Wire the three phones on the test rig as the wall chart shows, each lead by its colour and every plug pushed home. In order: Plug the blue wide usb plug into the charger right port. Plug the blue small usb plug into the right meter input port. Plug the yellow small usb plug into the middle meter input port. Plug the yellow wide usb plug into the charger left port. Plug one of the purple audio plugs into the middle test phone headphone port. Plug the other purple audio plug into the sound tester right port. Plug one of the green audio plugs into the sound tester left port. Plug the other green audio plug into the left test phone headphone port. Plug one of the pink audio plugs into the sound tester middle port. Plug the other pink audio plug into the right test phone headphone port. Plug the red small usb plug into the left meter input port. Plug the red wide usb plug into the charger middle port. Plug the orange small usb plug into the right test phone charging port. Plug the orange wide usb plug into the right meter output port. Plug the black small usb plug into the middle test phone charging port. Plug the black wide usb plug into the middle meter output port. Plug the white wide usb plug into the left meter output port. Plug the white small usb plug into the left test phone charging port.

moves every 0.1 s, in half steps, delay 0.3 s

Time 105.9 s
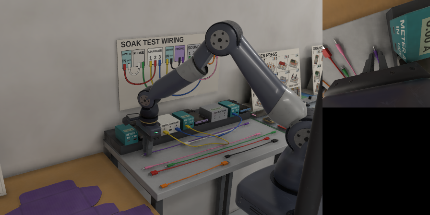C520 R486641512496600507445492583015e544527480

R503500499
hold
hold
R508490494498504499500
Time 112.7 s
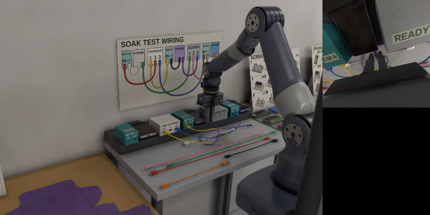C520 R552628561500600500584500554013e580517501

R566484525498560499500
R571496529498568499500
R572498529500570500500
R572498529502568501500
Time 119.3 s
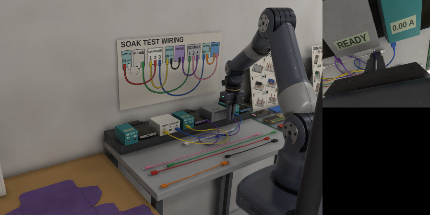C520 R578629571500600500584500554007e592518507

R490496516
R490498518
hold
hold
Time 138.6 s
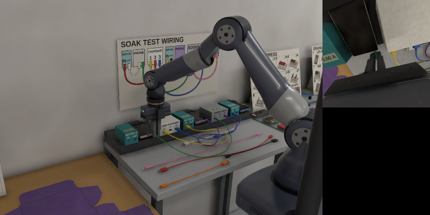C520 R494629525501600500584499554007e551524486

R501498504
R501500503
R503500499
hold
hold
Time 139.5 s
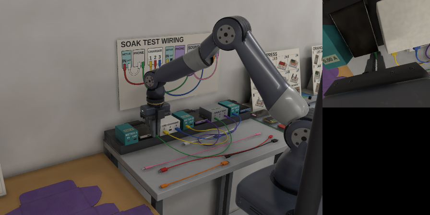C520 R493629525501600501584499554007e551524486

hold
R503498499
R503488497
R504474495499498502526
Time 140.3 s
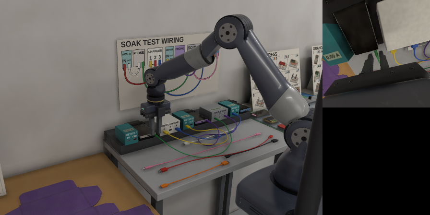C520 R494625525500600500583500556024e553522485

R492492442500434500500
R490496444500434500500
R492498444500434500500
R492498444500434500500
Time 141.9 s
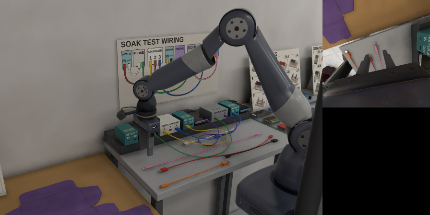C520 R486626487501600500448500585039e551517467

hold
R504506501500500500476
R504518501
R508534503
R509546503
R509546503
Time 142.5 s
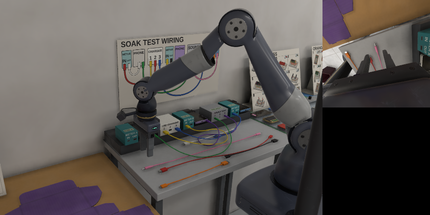C520 R486627487501600500448500586035e550518467

R506540502
R504534501
R504526501
R502518501
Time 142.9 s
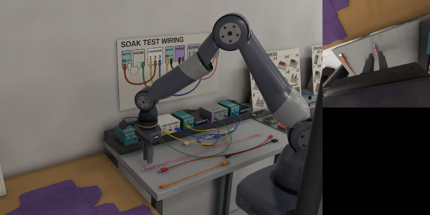C520 R487636487501600500448500586015e547521468

R503510499500500500484
hold
hold
hold
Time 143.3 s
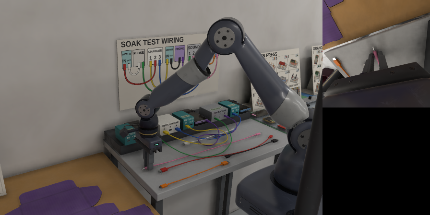C520 R488643488501600500448500586015e544524469

R502498501
R506488500499504502500
R513472500499508502500
R527444503500514500500
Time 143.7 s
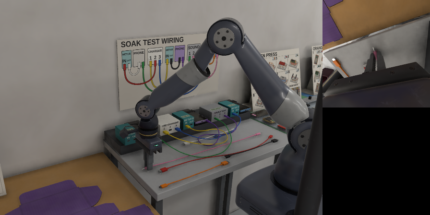C520 R488643487501600500448500586008e543524469

R538424507500522500500
R558420516500532500500
R576434526501536498500
R588454539501540498500
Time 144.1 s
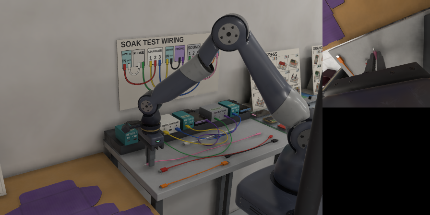C520 R490637488500600500454500589008e548520469

R594476547498542499500
R596488552498542499500
R598492553501542498500
R597494555503542499500
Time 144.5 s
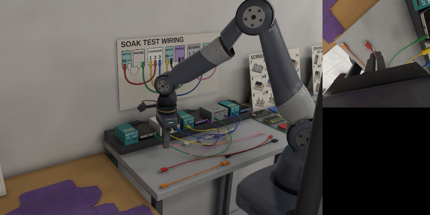C520 R505623493500600501479499598008e564509468

R597496557501542498500
R594498560500540500500
R590498565500540500500
R587498568501540498500
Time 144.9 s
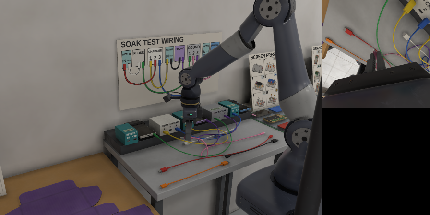C520 R526621504500600500511500599008e577504470

R585500574501540498500
R579502578501538498500
R575504583501536498500
R569504587503536499500
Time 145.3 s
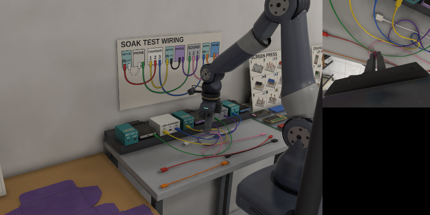C520 R546621518500600499541501591008e585503473

R566506592503536499500
R563506594501534498500
R560508590501532498500
R543512583503526499500
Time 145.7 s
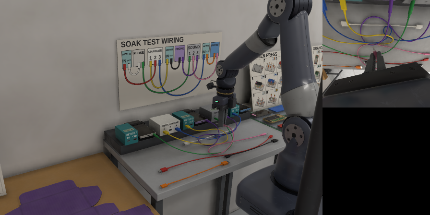C520 R563621535500600499565501576008e590504481

R524518572503518499500
R501522558500510500500
R488524547
R484522533
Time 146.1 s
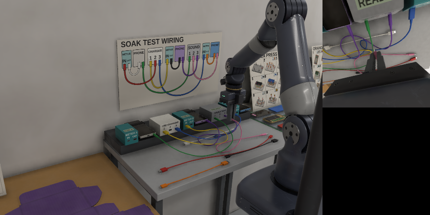C520 R575623554500600499581500558008e592509493

R487516521
R492508510
R496502505
hold
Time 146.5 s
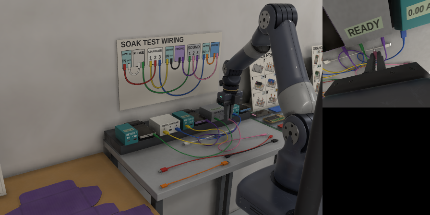C520 R574628565500600499584500555008e590515503

hold
hold
hold
hold
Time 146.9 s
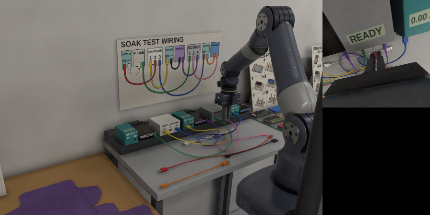C520 R573629566500600499584500555008e590517504

R501498496
hold
hold
hold
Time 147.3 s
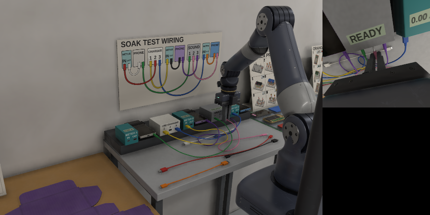C520 R573629566500600499584500555008e590517504

R496500505500502500500
R492500510
R491500514
R490498516
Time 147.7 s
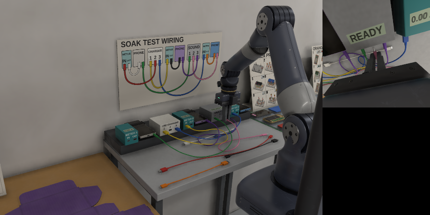C520 R573629566500600499584500555008e590517504

R490498516
R490498516502500501500
R490498516
R490498518
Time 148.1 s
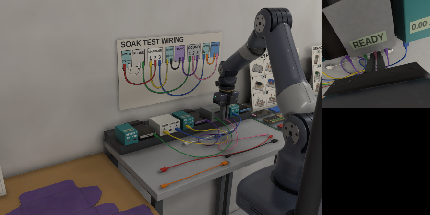C520 R571630569500600499584500554008e588518506

R491498514
hold
R496498507
R499498504
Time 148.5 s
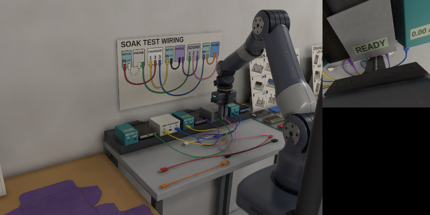C520 R569629571501600498584500554008e587520508

R500498500
R501498498
R501498498
hold
hold
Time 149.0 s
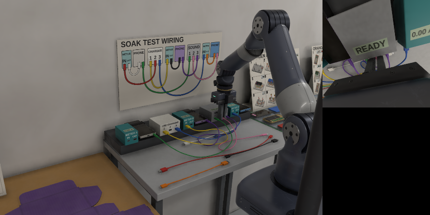C520 R569630571501600499584500554008e588520508

R501498498500500500514
R501498498500500500505
hold
hold
R503494499
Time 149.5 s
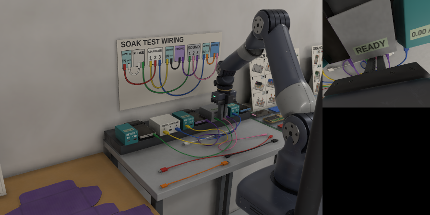C520 R569630571501600499584500554008e588520507

R503482497
R509464492502506501527
R521448488502518501500
R535450485500536500500
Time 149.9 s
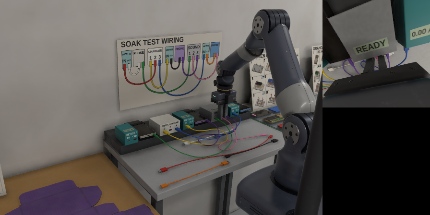C520 R569629571501600499584500554013e588519507

R548472483498554499500
R557490482500564500500
R560496480500566500500
R558496480500566500500
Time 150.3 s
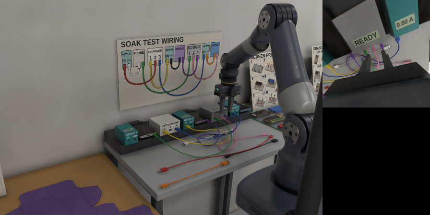C520 R573620569500600500591500541036e591514501

R560496480500568500500
R558496480500568500500
R558498480500568500500
R559498482500568500500
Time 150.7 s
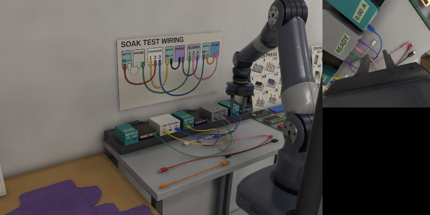C520 R586619565500600500600500492040e597511497

R559498482498568499500
R557500482498566499500
R558504480500566500500
R553514482500560500500
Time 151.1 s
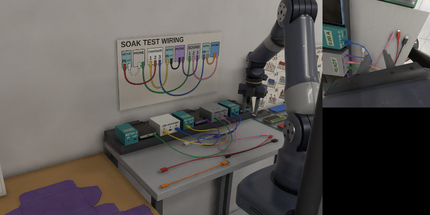C520 R599618561500600500582500443040e602509494

R545530486500550500500
R531536490501536498500
R515530494501516498500
R503520497500504500500
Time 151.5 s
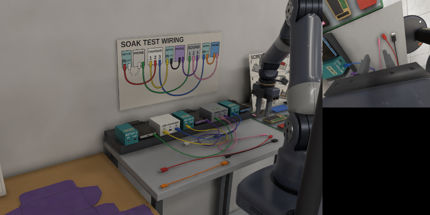C520 R611620557500600500546500411040e607508492

R500510500
R500502500
hold
hold
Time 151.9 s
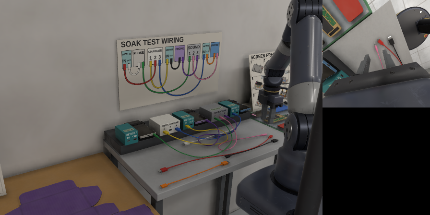C520 R615626555500600500530500405040e609509495

R498508499500500500475
R496518499
R494534498500498500500
R494546498
R495548496500498500500
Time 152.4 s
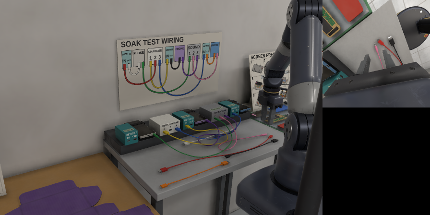C520 R615627555500600500530500405038e609510496

R497542497
R498534499
R500528500
R501518498
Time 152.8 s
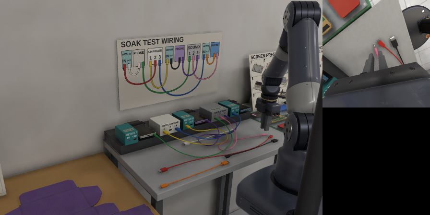C520 R614637555500600499532499405015e609513502

R501508498500500500485
hold
hold
R500502500
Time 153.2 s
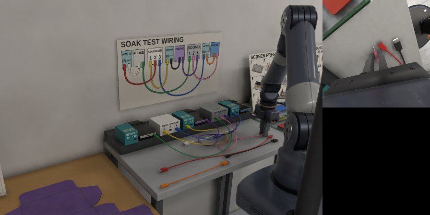C520 R613643555500600500532500405015e609516506

R500500500
R499488502500496500500
R499472504501490498500
R501446511501476498500
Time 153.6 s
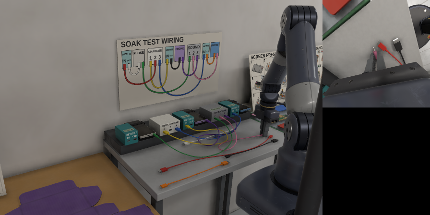C520 R613643555500600499532499405008e609516506

R500426519500462500500
R503428528499446502500
R505446534500436500500
R508464539500430500500
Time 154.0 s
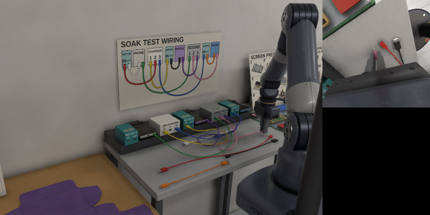C520 R613637556501600500540499409008e608514502

R508478539500428500500
R510488537500428500500
R510494537500428500500
R510498537500428500500
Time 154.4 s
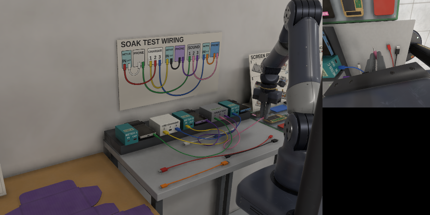C520 R614624564500600500577500436008e609512499

R510500537502428501500
R508502539502428501500
R507502541501428498500
R502508543501436498500
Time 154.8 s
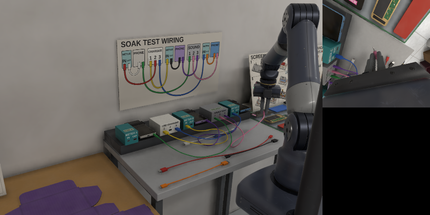C520 R617623572500600499599500486008e610515504

R495512545500446500500
R487518544500464500500
R483522538502482501500
R483520530502492501500
